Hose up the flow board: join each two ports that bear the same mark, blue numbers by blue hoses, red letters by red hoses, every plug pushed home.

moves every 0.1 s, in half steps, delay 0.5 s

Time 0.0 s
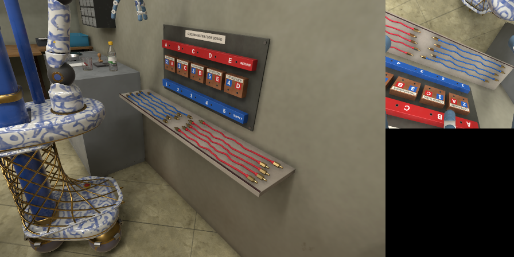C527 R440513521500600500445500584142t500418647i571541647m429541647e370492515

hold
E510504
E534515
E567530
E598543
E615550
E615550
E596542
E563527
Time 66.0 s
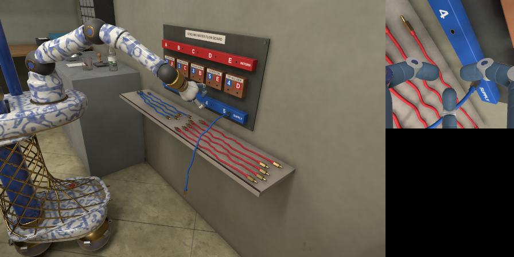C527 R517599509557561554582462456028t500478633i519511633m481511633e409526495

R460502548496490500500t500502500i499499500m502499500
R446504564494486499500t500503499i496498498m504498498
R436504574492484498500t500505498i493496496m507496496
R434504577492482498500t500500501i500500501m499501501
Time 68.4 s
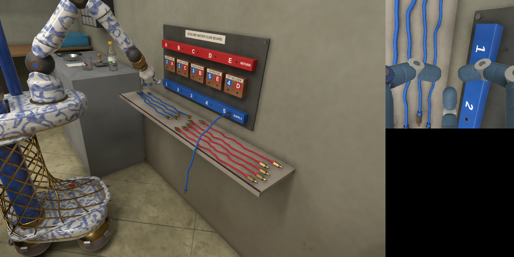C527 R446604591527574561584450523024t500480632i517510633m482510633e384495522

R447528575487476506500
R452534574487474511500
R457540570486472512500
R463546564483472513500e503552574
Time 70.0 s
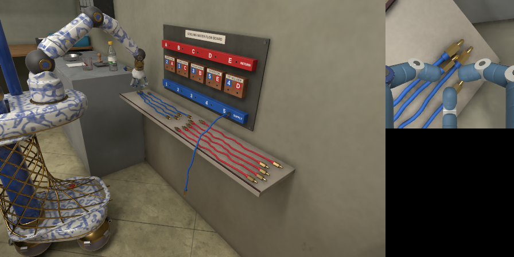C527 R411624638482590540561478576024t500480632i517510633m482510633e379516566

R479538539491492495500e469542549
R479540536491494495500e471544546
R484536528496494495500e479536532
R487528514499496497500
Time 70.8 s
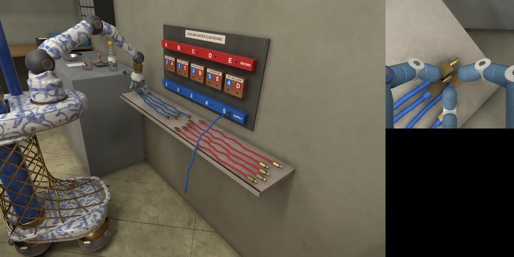C527 R406635647483593532555482582024t500480632i517510633m482510633e373526577

R477500489502496501500
R477500489503496502500m499499501
R477500489503496502500
R479502488502496501500
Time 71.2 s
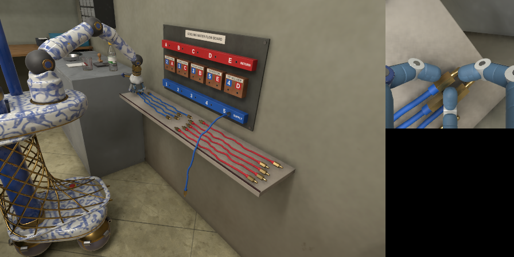C527 R402638646482593532552482583024t500480632i517510633m483511632e371528579

R478502487501494503500
R485504486504494505500m498499501
R495506485506494506500
R507508483509490508500
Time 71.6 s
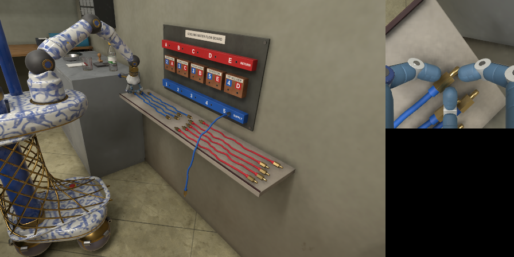C527 R397638644480592534550480584023t500480632i517510633m483510632e371524577

R519510483513490510500m496498503e556514472
R520516486511492509500
R512516491508494507500
R505508496m500501500
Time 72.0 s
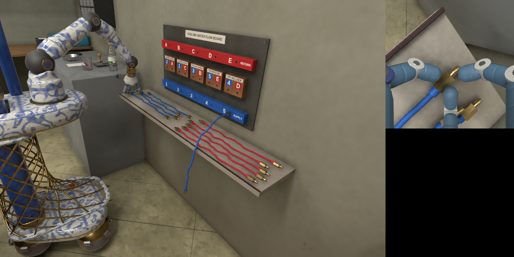C527 R394638641477591535547479585023t500480632i517510633m484511631e372522576

hold
Rm500501499
hold
R501502498500498500500t500503500m503499500
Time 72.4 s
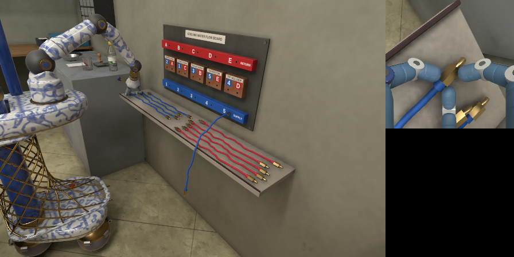C527 R397640639470586540543475587024t500480632i517510633m482509634e380524571

R504504493500488500500t500505500m504498500
R506506490498478499500
R504508493498484499500t500504500i500499500m504497500
R502510497t500503500i499499500m504497500
R501510498t500503500i500499500m500499500
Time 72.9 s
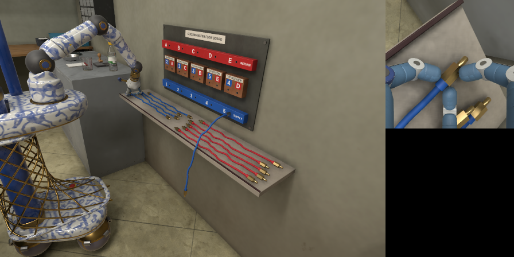C527 R397641638469586541542474587024t500480632i518510633m483510632e382526570

Rt500499499i497498498m502498498
Rt500501498i494496497m504497496
R500508500
Rt500501500i495498499
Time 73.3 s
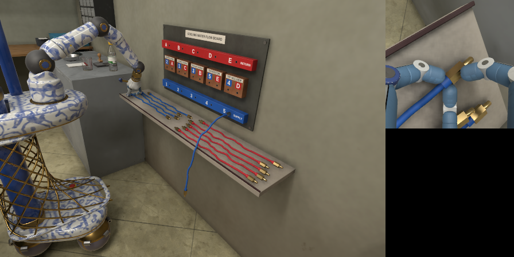C527 R397641637464586537533474591019t500486632i519512632m487508633e383527571

Ri497499501m503497498
R500504500
R500492500
R501476498502500501500t500501499
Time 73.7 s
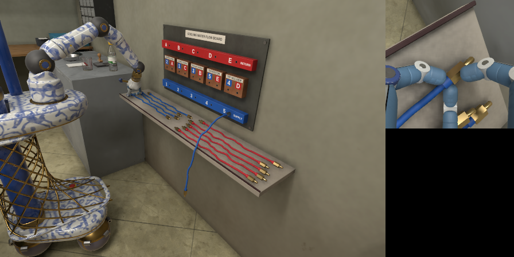C527 R397641637464586537533475591016t500487631i518510630m488508632e383528571

R502446492505500503500t500503498i498499500m504496497
R505420487508502507500t500504498i498499499
R505406484510504511500i497498499m505495497e501444454
R506398482512504512500t500505497m506494496e501442447
R507394481512502512500t500506497i497498499m507494495
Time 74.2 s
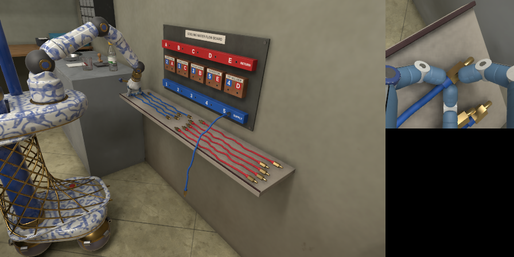C527 R397641637464586537533475591015t500486632i516510631m488508632e383527571

R505394480512502512500t500506496i497498499m507493494
R504396481512502512500t500507495m508493493
R507394481512502512500t500508495i497498499m509492493
R508396479510502511500
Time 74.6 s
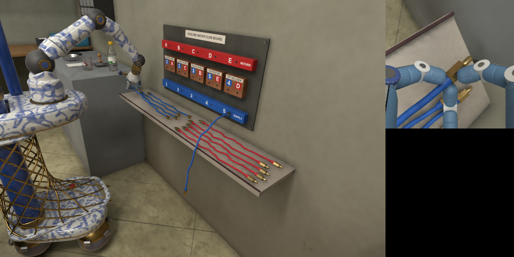C527 R398622634461581543536470588014t500486632i515509631m488507632e382514561

R508396479510500511500
R506396478509500508500t500508494m509491492
R510398476508500507500e487470460
R508398475507498509500
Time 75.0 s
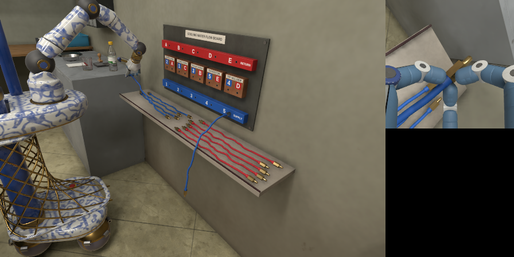C527 R399598630456573551541465585012t500486632i513508630m489507632e379503551

R509396473508498507500i499499501m508490492
R509398473506498506500
R509398473504496505500
R510398471504496505500t500508495i494497497m511493492
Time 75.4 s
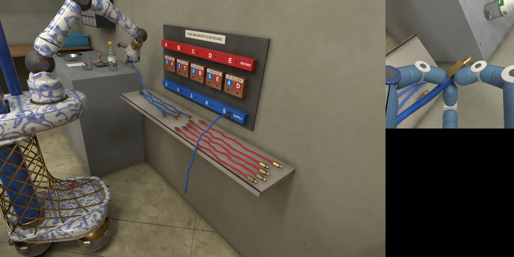C527 R401578626452567556544462582012t500487632i513507630m489507633e375497545

R510398471
R511400465502498504500
R512406456
R513422438503502502500
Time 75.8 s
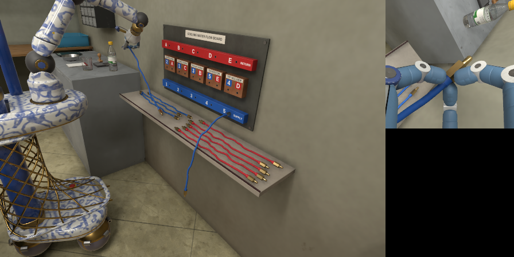C527 R403552620449562559545460580012t500487633i512507630m488507633e371491536

R517440420502506501500
R519468404500510500500
R520492398498512499500t500508494i501500503
R524508396497514498500
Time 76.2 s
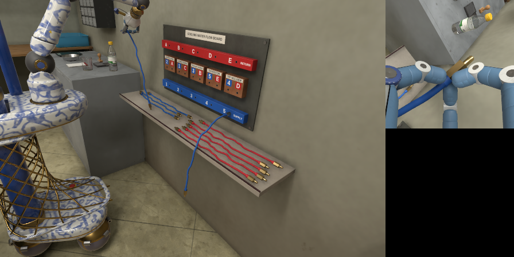C527 R406530612446560559544460580009t500487633i509506627m489507633e369489532

R529520399495516497500
R540532408494516499500
R550542415494518499500
R560552426496520500500
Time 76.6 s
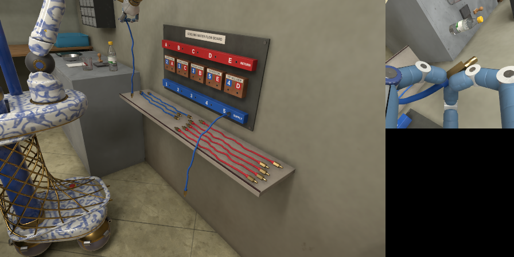C527 R410519594450559563549459577007t500487633i507504625m490508633e364485524

R565556436497520498500
R568558440497520498500
R568558443495522497500
R568558443494522499500e541520485
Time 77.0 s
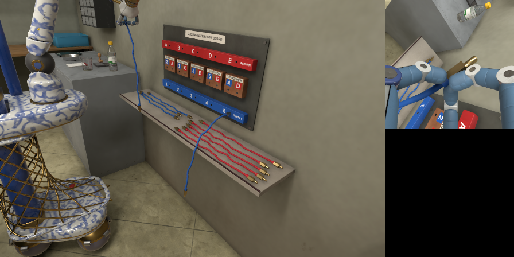C527 R416523575458561567557460572007t500487633i507504625m490508633e362483519

R568558443496520500500
R568558443497520498500
R566558443497522498500m510491491
R567558442497522498500
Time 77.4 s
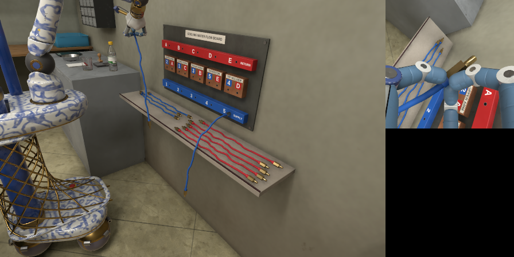C527 R430535560469563571567461563007t500487633i507504626m490508633e369486517

R568558443497522498500
R568558447497524498500
R567558449497524498500
R568558454494526499500
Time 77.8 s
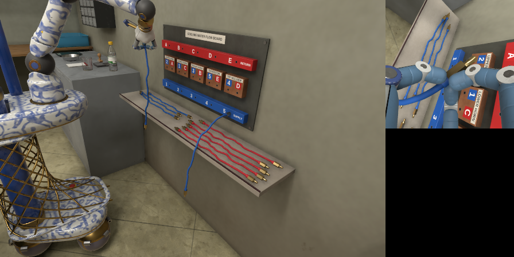C527 R446548548480565574576463553007t500487633i507504626m490508633e379491514

R569558462496528500500
R568560470497530498500
R569560473496532500500
R566560478496534500500i501501503m509490491
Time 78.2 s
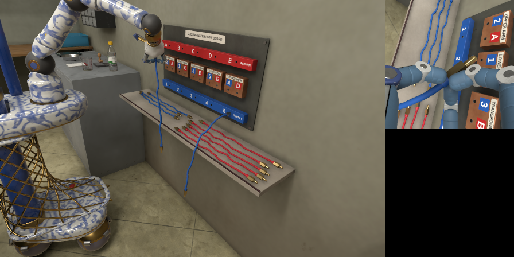C527 R463563534495566575584463539007t500487633i507504626m490508633e392501509

R565558485496534500500
R566558490496534500500
R566558495496536500500e520528505
R564558498496538500500
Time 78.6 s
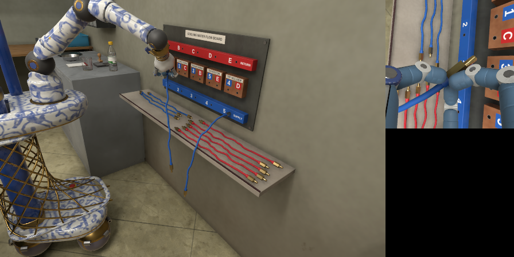C527 R479577526510568572591464522007t500487633i507504626m490508633e400510507

R563556500496538500500
R563556500496538500500
R564556501497536501500
R562552501498534499500
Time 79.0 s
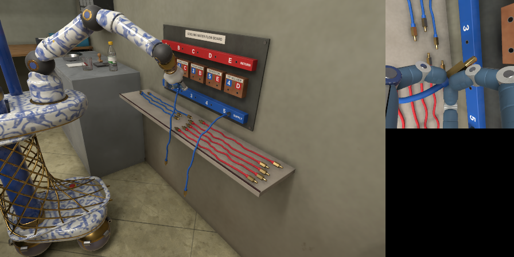C527 R492588522524570567594466503007t500487633i507504626m490508633e405516507

R556550503497534498500
R545536503496526500500
R530524504498518499500
R515510502
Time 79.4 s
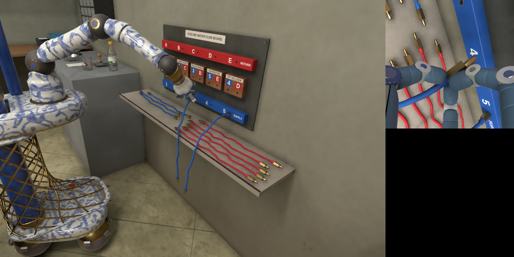C527 R508603521542573554591467475007t500487633i507504626m490508633e411527510

R503500502
hold
R501500503
hold
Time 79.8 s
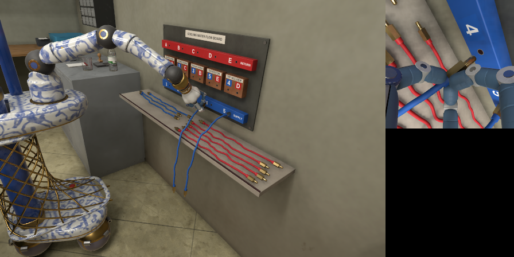C527 R519613520551574543584467457007t500487633i507504626m490508633e415535513

hold
hold
R501500503499504502500
R504502505501508503500
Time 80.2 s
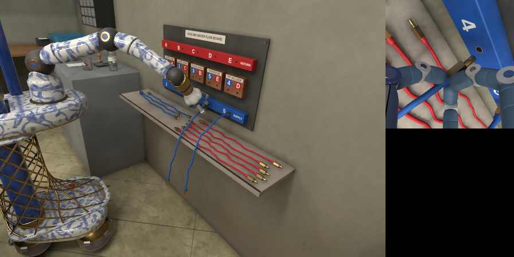C527 R520614521553574542583466455007t500487633i507504626m490507633e415535514

R508502510
R510502511502504501500
R508502507502504501500m509489491
hold
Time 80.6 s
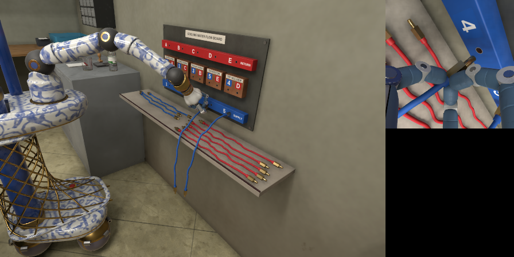C527 R520614521553574542583466455007t500487633i507504626m490507633e415535514

hold
hold
hold
hold
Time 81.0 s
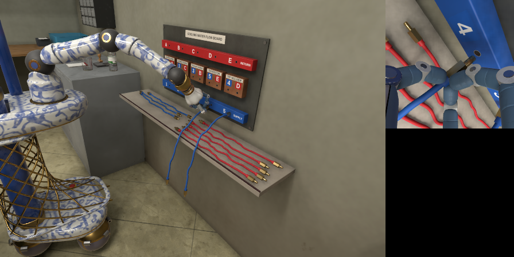C527 R522615523554574540581468451007t500487633i507504626m490507633e415537515

R504498505
R508500507
R509502508
R508500507500498500500
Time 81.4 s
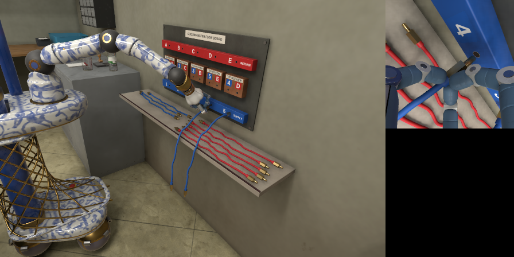C527 R522615523554574540581468451007t500487633i507504626m489507634e415537515

R505494503502498497500
R502488501505500491500
R501482503510500487500
R502480504512500484500t500510494i499499500m512493491
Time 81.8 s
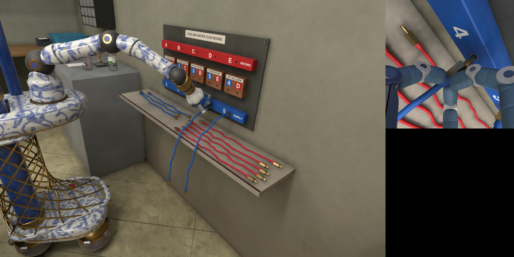C527 R523615523554574540581468451007t500487633i507504626m489507634e415538516

R505484503511500485500
R504488505509500489500
hold
R502494504502500497500
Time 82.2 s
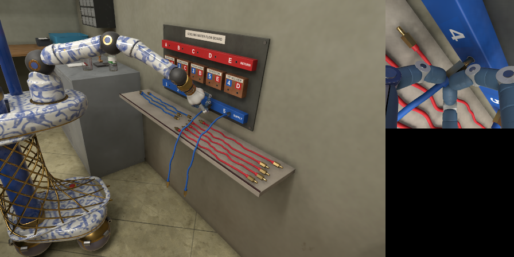C527 R524614524556571542580466450008t500486633i507504627m488506634e415537514

hold
hold
hold
R505498507t500512492i497498499m514490489
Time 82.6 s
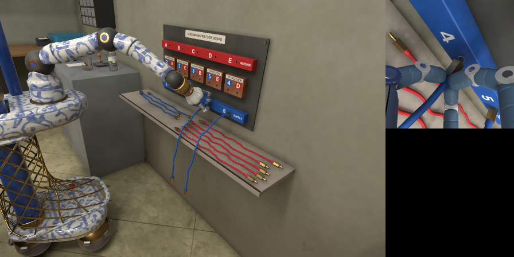C527 R525611524562563546577463448007t500486634i506504627m490508634e414535512

R510502511
R514500515
R518498520
R522498522t500513492i497498499m514489489
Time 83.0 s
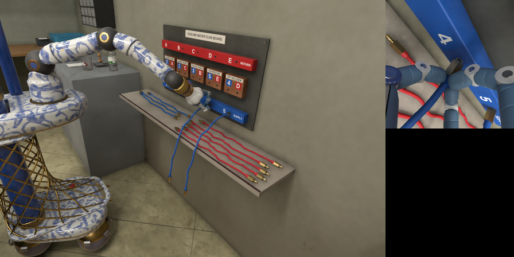C527 R525611524563562547576462447007t500487634i506504627m490508634e414535511

R524498523
hold
R518500517
R513500514
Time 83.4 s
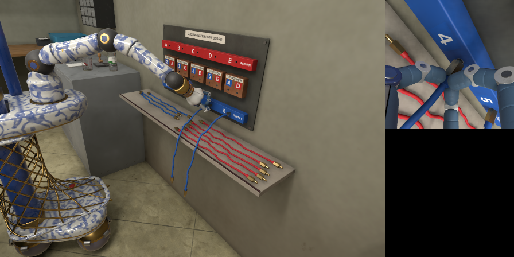C527 R525612525563562547576462448006t500486634i506503626m490508634e415537512

R507500509
R500500504
R496500502
R497500501
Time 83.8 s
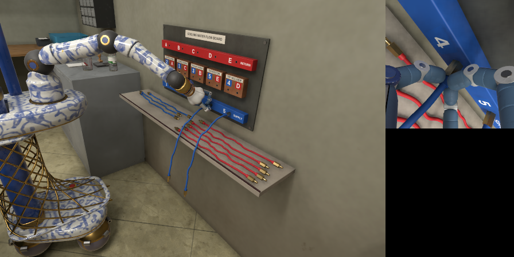C527 R526612526563563547576462448007t500486633i506503626m489508633e415538512

hold
hold
hold
Rt500513491i496497497m516488487
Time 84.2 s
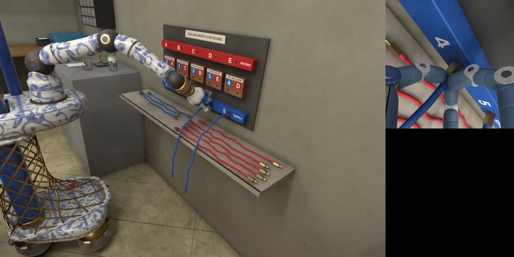C527 R526611526563562547576462448006t500487634i506503627m489508634e415536512

hold
R499498502
hold
hold
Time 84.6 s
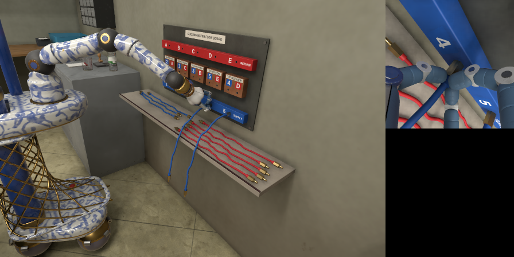C527 R526612526563562547576462447006t500487634i506504627m490509634e415536512

hold
hold
hold
hold
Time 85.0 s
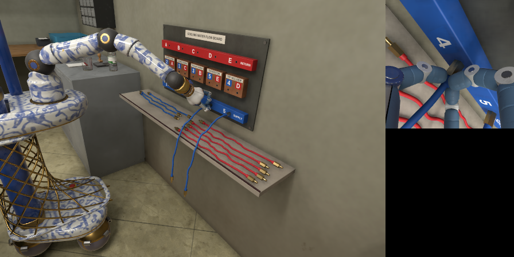C527 R526612526563562547576462447006t500488635i506504627m490509635e415536512

hold
hold
hold
hold
